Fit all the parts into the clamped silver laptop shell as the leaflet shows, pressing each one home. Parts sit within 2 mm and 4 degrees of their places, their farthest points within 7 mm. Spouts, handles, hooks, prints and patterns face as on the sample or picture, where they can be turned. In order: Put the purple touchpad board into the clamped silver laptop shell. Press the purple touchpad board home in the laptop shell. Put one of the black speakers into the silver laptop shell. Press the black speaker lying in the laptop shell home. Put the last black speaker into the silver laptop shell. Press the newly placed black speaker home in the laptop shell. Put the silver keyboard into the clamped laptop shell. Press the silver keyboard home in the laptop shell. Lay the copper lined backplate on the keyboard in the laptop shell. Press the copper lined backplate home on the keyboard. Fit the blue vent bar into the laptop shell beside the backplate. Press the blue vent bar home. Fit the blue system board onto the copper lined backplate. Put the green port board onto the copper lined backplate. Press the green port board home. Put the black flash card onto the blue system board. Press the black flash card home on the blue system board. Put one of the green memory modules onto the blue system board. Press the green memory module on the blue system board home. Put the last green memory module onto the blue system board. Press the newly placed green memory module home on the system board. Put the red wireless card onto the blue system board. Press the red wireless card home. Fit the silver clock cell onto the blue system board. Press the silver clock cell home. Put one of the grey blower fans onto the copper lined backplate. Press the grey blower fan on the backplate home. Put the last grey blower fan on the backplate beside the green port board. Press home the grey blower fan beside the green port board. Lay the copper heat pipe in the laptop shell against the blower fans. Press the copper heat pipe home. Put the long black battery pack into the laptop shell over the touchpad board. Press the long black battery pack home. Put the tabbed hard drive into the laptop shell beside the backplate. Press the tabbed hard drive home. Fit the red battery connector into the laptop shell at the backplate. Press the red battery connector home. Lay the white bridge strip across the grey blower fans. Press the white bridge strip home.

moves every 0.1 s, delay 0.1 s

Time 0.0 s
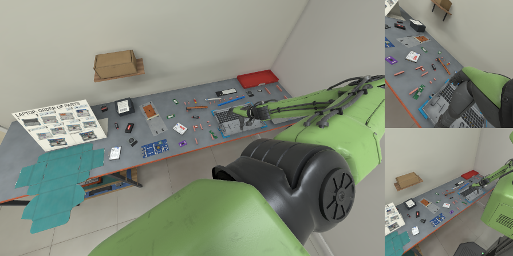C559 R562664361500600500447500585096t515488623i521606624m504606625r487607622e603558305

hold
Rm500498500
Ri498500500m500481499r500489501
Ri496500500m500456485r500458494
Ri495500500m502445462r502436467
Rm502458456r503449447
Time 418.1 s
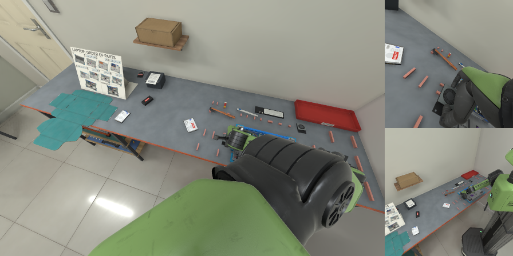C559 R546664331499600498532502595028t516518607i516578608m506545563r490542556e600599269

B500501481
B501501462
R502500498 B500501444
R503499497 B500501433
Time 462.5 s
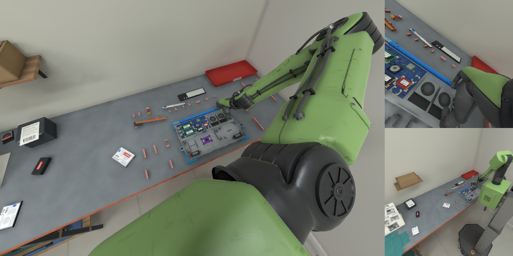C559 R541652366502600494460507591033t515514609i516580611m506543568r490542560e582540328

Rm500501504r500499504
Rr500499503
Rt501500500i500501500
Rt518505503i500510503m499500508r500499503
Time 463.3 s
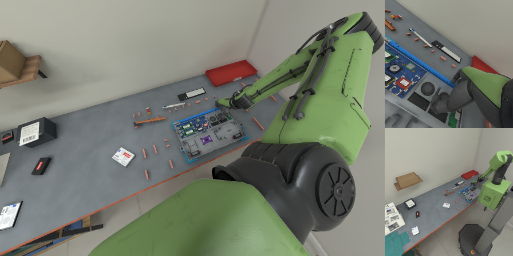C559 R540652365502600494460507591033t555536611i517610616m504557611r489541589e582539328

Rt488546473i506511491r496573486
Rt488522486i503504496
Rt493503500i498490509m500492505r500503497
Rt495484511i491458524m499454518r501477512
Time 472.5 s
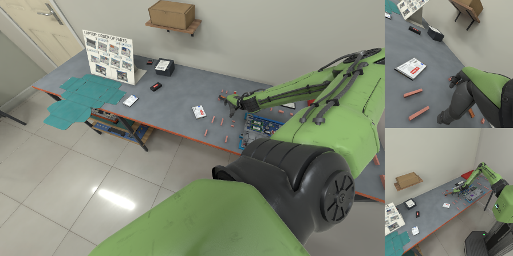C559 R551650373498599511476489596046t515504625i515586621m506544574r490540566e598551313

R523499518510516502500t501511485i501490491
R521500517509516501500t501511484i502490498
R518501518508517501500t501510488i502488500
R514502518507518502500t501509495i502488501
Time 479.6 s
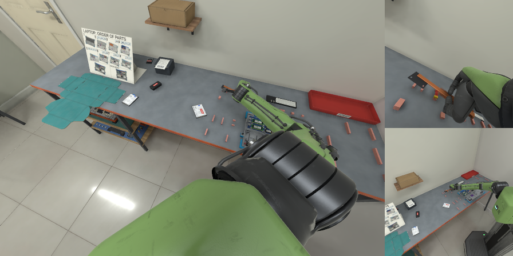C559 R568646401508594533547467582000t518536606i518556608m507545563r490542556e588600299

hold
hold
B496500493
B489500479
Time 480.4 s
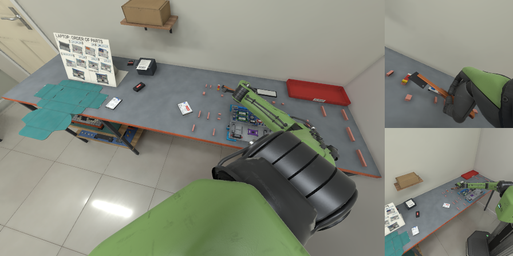C559 R568646401509594533547467582000t518536606i518556608m507545563r490542556e587600299

B471500454
B480500468
R498500502 B491499485
R496500503
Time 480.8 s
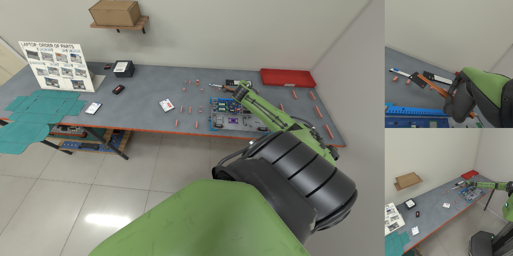C559 R568646401508594534547467582000t518536606i518556608m507545563r490542556e587600300

hold
hold
hold
hold
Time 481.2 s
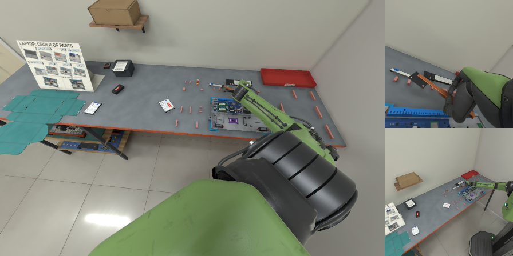C559 R568646401509594533547467582000t518536606i518556608m507545563r490542556e588600299

R500500500
hold
hold
hold
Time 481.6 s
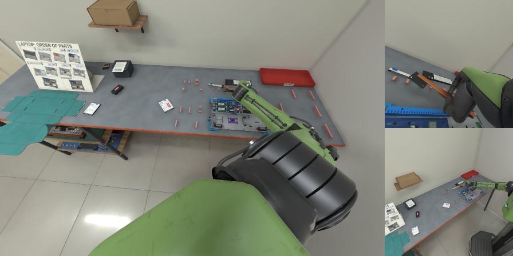C559 R568646401509594533547467582000t518536606i518556608m507545563r490542556e588600299

R509502497501499499500 B500500500
R520505495501497498500
R531508493502495497500
R536507492501493497500
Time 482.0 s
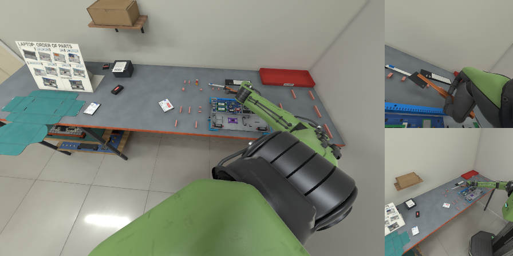C559 R575648400510593535543464583000t518536606i518556608m507545563r490542556e593595297

R536505491501492498500
R532502492499491498500
R525499493498490499500
R521497495496490500500
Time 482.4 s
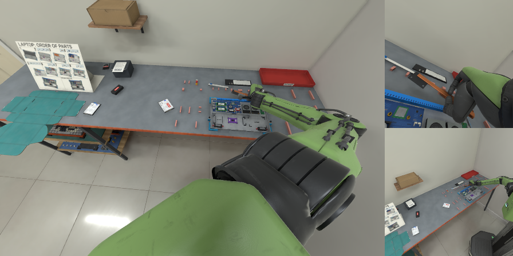C559 R588649397508593535531464588000t518536606i518556608m507545563r490542556e602579297

R515496496495489500500
R510496497493489501500t501507496i502492495m500501499r500501499
R504496498492489501500
R499496500490489502500
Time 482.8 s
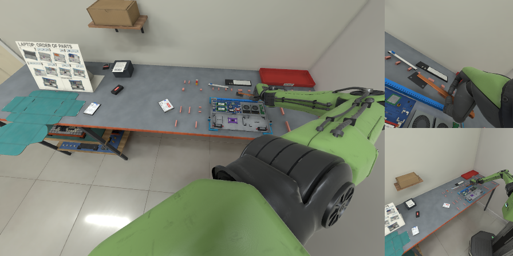C559 R592647395502596528517472595000t518536606i519556608m507545563r490543555e603562304

R493497501488489502500
R487498501487490502500
R485500501489492501500
R487500501491494501500
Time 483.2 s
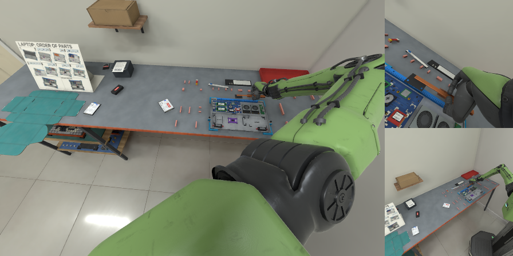C559 R588647395496599512504488599000t518536606i520556608m507546562r490543555e596549315

R492500500
R497500500498499500500
hold
hold
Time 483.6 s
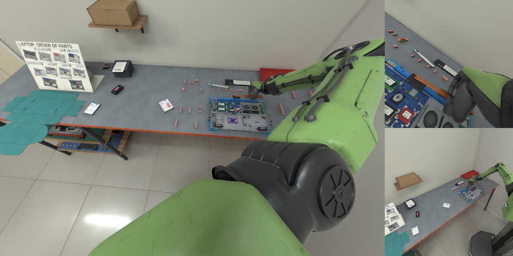C559 R586647395496600507501493600000t518536606i520556608m507546562r490543555e593547319

R500500501501503500500
R500500501503505499500
R500500500504507499500
R500500500504507499500
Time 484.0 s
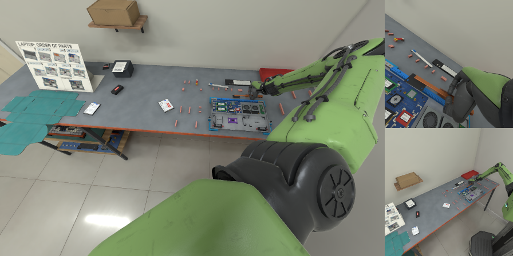C559 R586647395497599510507490599000t518536606i520556608m507546562r490543555e593547319

hold
R500500500
hold
hold
R500502500
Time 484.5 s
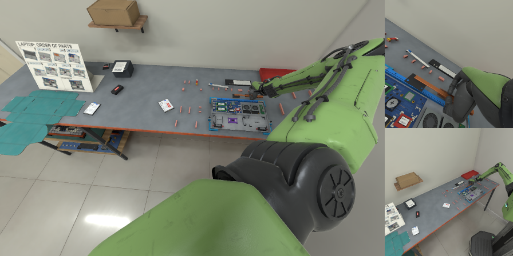C559 R586647396498599512511488599000t518536606i520556608m507546562r490543555e593547319

R500508500e501509499
R500517500e500517500
R500524500e499522501
R499526500e498523502
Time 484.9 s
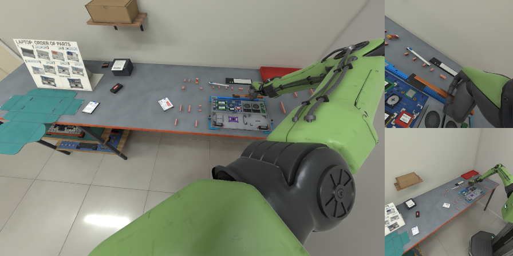C559 R586648395498599512511488599000t518536606i520556608m507546562r490543555e593547319

R499522501e500523500
R500515500e501517499
R500505500
hold
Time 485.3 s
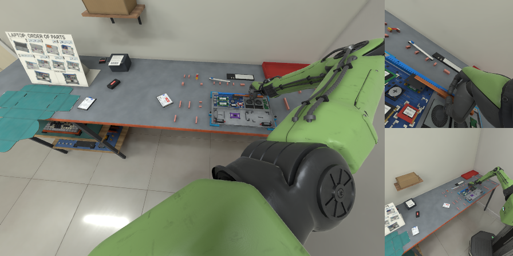C559 R586647395498599512510488599000t518536606i520556608m507546562r490543555e593547318

hold
Rt502508496i500493496
hold
R500501500
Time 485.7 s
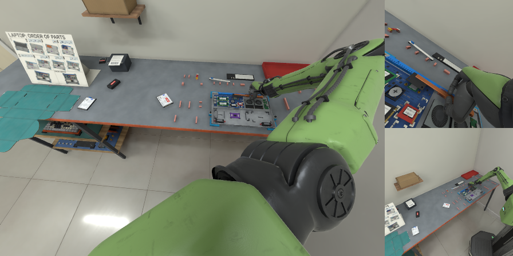C559 R586647396498599512510488599000t518536607i519556607m507546562r490543555e593547319

R500505500e500506500
R500509500e500510500
R500510500e500511500
hold
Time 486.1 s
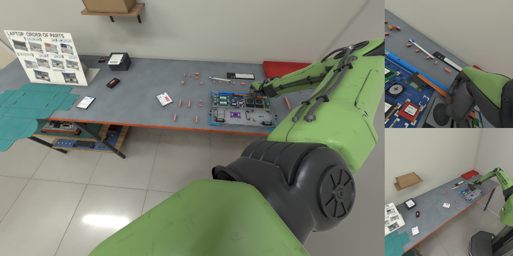C559 R586647396498599513510488599000t519535606i519556607m507546562r490543555e593547319

R500504499i501495498
hold
hold
R500503499
R500501499
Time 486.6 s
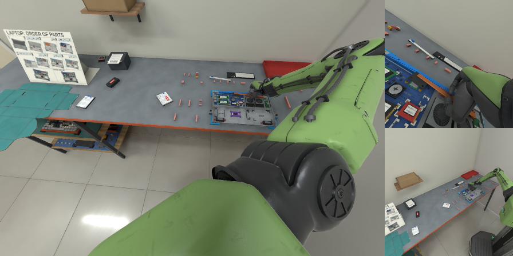C559 R586646396498599513510487599000t519535606i519556606m507546562r490543555e593547319

R500498499e501495499
R500497499e501496499
hold
hold
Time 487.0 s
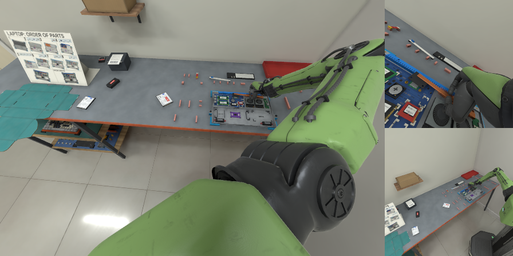C559 R586648395498599512510488599000t519536607i519556607m507546562r490543555e593547318

hold
hold
R500500501499497498500
R499499501498493497500
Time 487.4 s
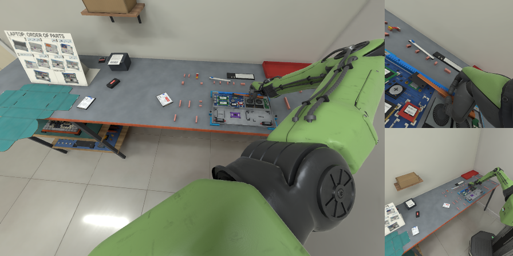C559 R586647395498599512510488599000t519536607i519556607m507546562r490543555e593547318

R499499501497491497500
R499499500497492497500
R499500500499495498500
hold
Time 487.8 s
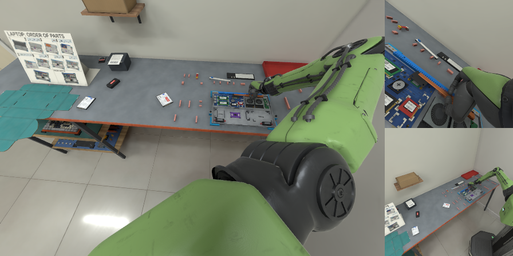C559 R586647396501600509499491600000t519536607i519556608m507546562r490543555e592546319

hold
Rt500509495i501493497
hold
R500502500
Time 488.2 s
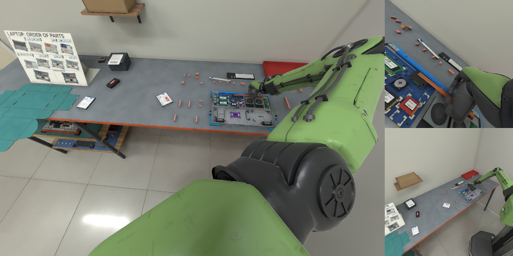C559 R586647396501600509498491600000t518536607i519556608m507546562r490543555e593546319

R500505500e500505500
R500506500e500506500
hold
hold
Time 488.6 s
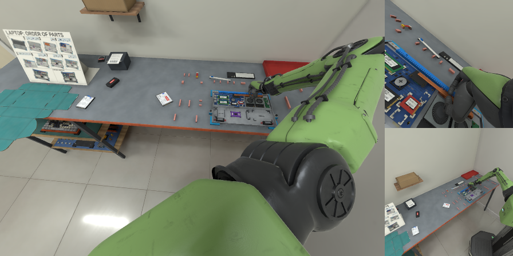C559 R586647396501600509498491600000t518536607i518556608m507546562r490543555e593547319

hold
R500500499
hold
hold
R500498500
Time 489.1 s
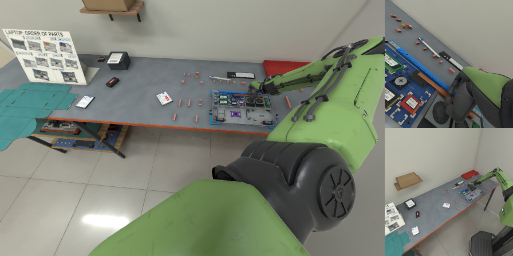C559 R586647396501600509498491600000t518536607i518556608m507546562r490543555e593547319

R500497500
R500497500
hold
hold
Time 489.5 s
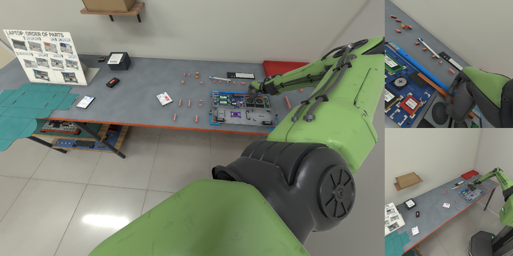C559 R586647396501600509498491600000t518536607i518556608m507546562r490543555e593547319

R500500499
R499500499500501501500
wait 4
R500501499
R500502499
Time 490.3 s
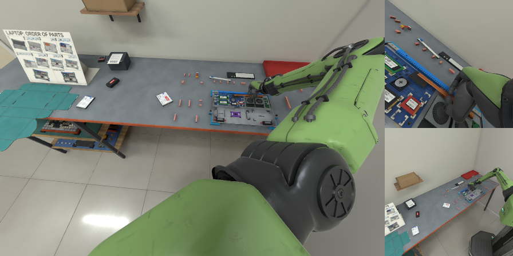C559 R586647395500600509499491600000t518536607i518556608m507546562r490543555e593547319

hold
hold
hold
Rt500505497i501495497
Rt500501500i500499500
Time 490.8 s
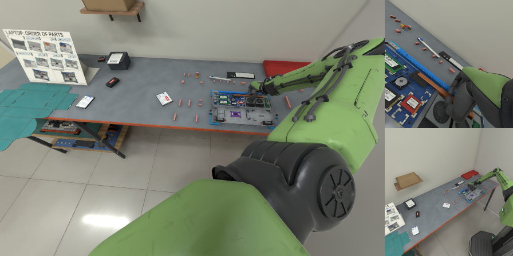C559 R586647395500600509499491600000t518536607i518556608m507546562r490543555e593547319

Rt500499500i500501500
Rt500497500i500503500
Rt500495500i499504500
Rt500496500i499505500m500499504r500499503
Rr500498504
R500500500r500499503
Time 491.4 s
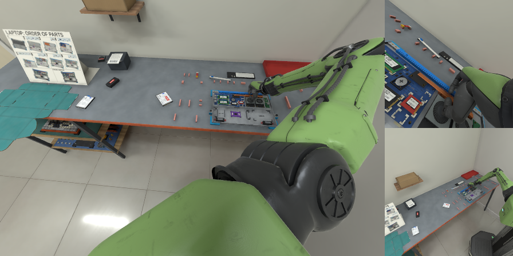C559 R586647395500600509499491600006t518532606i518561608m507545564r490542557e593547319

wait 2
R500498500
R500493500e500494500
R500486500m500499502r500499502e500487500
R499483500m500499505r500499504e501483499
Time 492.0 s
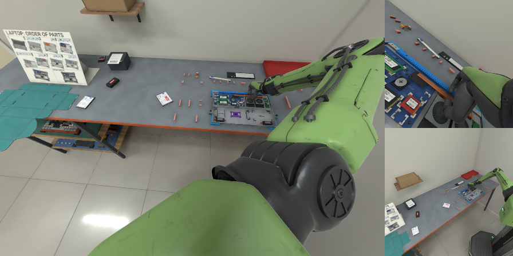C559 R586647395500600509499491600007t518532606i518562608m506544566r490542559e593546319

R499486499t499500500m500500506r500499505e501487499
Rm500500505r500499505
Rm500500502
Rm500500502r500500502
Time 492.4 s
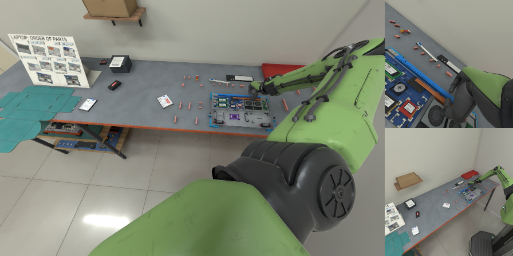C559 R586647395500600509499491600006t517532607i518562608m507544573r490540565e593547319

hold
hold
R500499500t502501500i500501501
Rt520510502i499511507m499501512r500499504
Rt539527497i498544509m497521541r499504526
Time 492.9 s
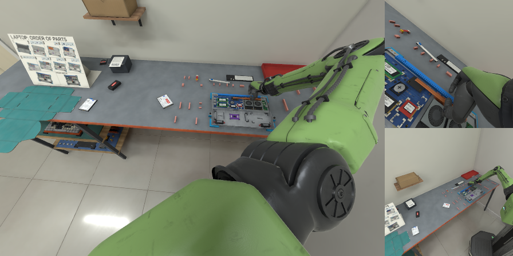C559 R586647395500600509499491600006t519532607i518563609m507544574r490540566e593547319

Rt544543485i504566497m495570548r496539552
Rt528553472i508560486m499602518r493592536
Rt504549468i509538480m501584491r493599504
Rt491532477i507516487r496567478
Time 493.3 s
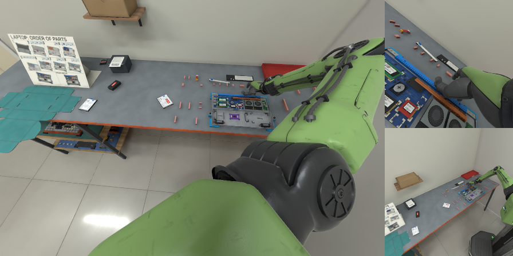C559 R586647395500600509499491600034t569581590i522632607m503626621r484601621e593547319

Rt486515491i503504496r499524482
Rt493498504i496484514m500486509r500501499
Rt495483511i491451528m499443518r502467519
Rt489468513i491423525m500406492r505417512
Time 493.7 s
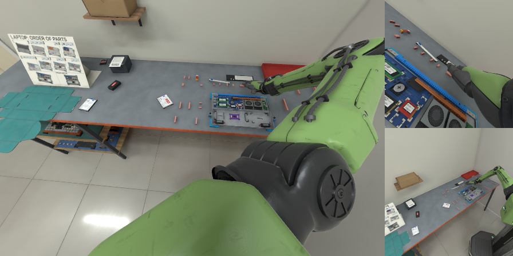C559 R586647395500600509499491600020t556601577i523632608m504639614r482641601e593547319

Rt477457506i496425510m502416459r507404471
Rt470458496i500455499m504454454r506434451
Rt478472494i501484497
Rt488486497i500496499m500497492
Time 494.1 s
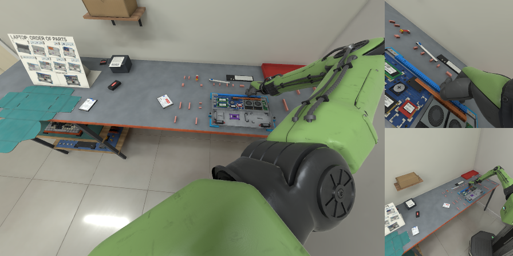C559 R586647395500600509499491600000t535560586i517554626m506545585r489542584e593547319

Rt496496499i500497499m500500495r500500494
R496499500t497497499i500496499r500501496
R486498501499498500500i501497499
R473498501498496500500i500498499m500500499
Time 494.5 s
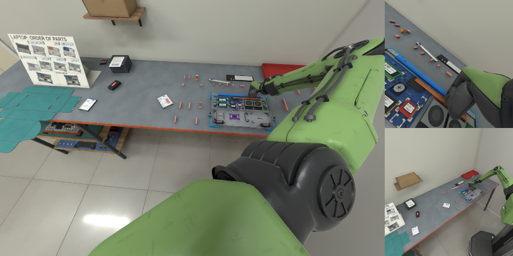C559 R585647395500600509499491600000t522545581i517549625m506544575r490540567e592546320

R461497501496493500500t500499499i500499500
R457499499495492501500i500499500
R462500498495494501500
R473501497496496500500i500499500
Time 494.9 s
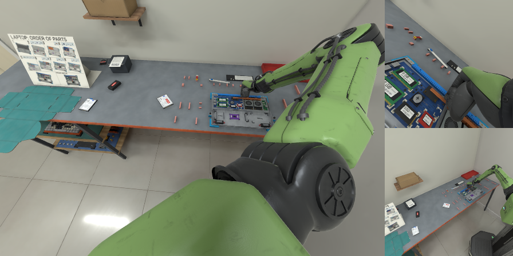C559 R570646395499600503490496599000t521544580i517548625m506544574r490541567e584541327

R487500498
hold
R500499499
hold
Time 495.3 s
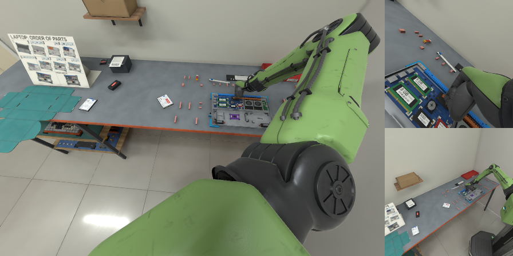C559 R565647394499600501487499599000t521544580i517547624m506544574r490541567e581540328

R500501500500500500500
R500506500e501507500
R500512500e501513499
R500516500e501516499
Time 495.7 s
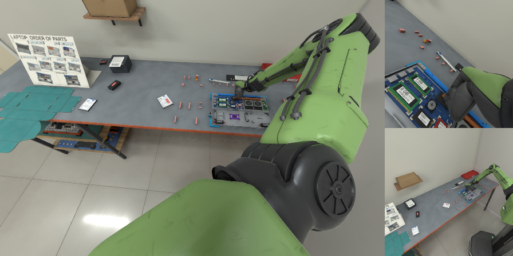C559 R565647394499600501487499599000t521544580i517547624m506544574r490541567e581540328

R500511501e500511500
Ri500502501
Ri499506502
Ri499507502
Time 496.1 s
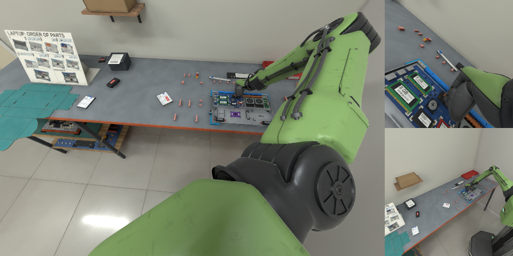C559 R565645397499600503487497599000t521543580i518542623m506544574r490541567e581540330

R500507495i499507502
Ri498510504
R500504495i498510504e501499499
R500497495i498510504e501491499
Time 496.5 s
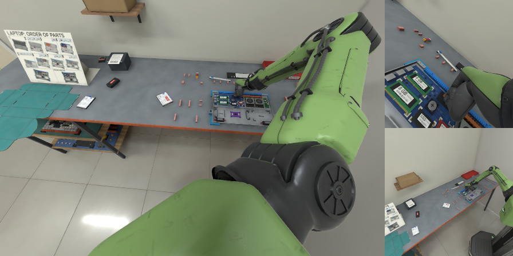C559 R565645397499600502487497599000t521544580i518543622m506544574r490541567e582540329

R500488496e501483499
R500478499e502478498
R499473499e501476499
R499477498i500497499e500477500
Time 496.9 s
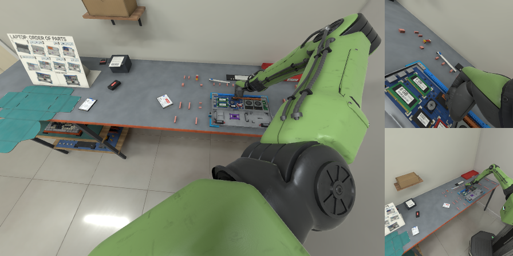C559 R564647394499600501487499599000t521544580i516552626m506544574r490541567e581540328

R500485499i501496499e499485501
Ri501496499e500494500
R500500501
hold
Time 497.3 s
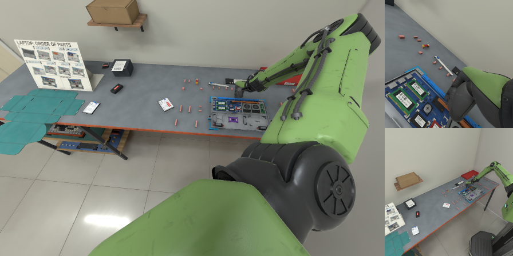C559 R565647394499600501487499599000t521544580i517549625m506544574r490541567e582540328

hold
hold
Rt500500501i499502500
Rt499499516i499515504m499500510
Rt497484537i500532505m499511532
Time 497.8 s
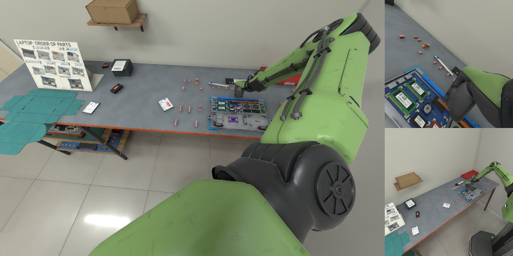C559 R564647394499600501487499599000t521544581i517548624m506543575r490541567e581540328

Rt495456542i504548502m499540547
Rt495450527i506544497m500553539
Rt497459507i504525497m501549519
Ri504515496m501529503
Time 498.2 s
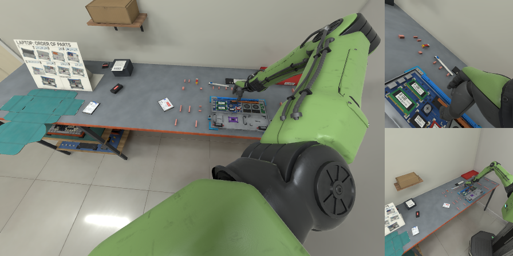C559 R564647394499600501487499599075t516501625i521596627m505586625r490541567e581540328

Rt500492498i502507498m501514499
hold
hold
hold
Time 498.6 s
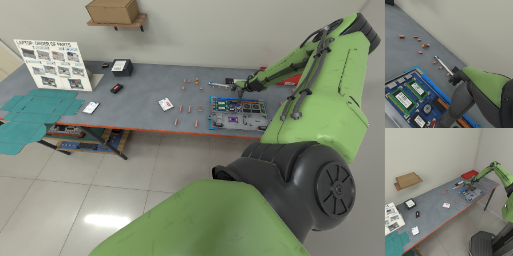C559 R564647394499600501487499599096t515488623i523606624m506606625r490541567e581540328

B507500499
B521500498
B538500496
B549500494
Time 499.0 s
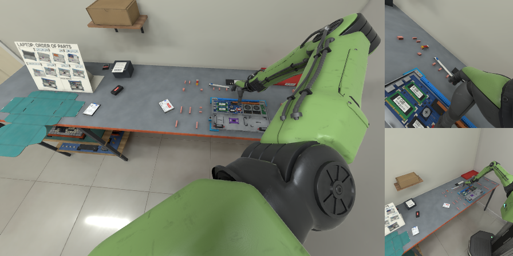C559 R564646395498600502487498599096t515488623i523606624m506607625r490541567e580540330

B553500494
B548500494
B536500495
B518500497
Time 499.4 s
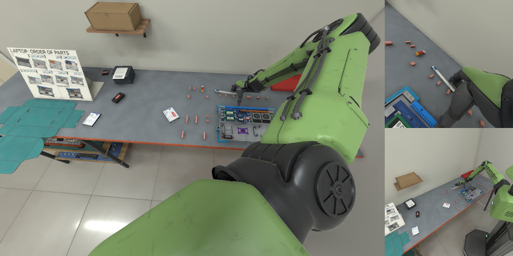C559 R565647394499600501487499599096t515488623i523606624m506607625r490541567e583540326

B509500495
B512500488
B524499476
R499502502 B536499465
